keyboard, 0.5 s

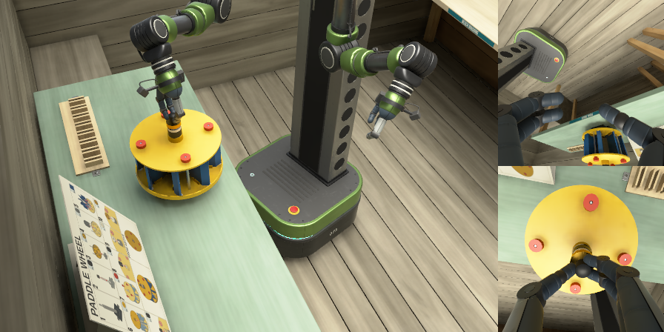R -216 975 1155, 0 100 1, -60 -1 80, 10, tips 0 -14 145, 12 12 147, -12 14 146. L 335 1028 1149, -33 94 11, -34 0 -94, 45, tips 0 32 129, 12 -30 130, -12 -31 131. Base. Camera 1230, 0 71 70, 100 1 0

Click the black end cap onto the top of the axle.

R> z18 thumb 0 -14 2 index 0 17 1 middle 0 15 2
